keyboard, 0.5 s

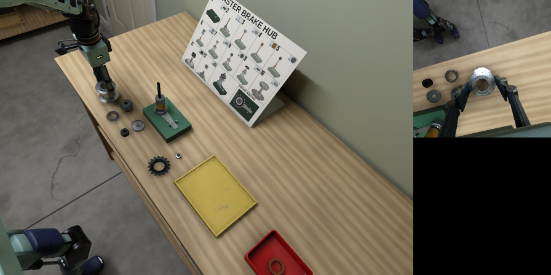R -295 659 624, 0 100 0, -62 0 79, 67. Base. Camera 1573, 7 84 54, 100 -8 0

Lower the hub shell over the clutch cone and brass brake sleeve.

> r14 x10
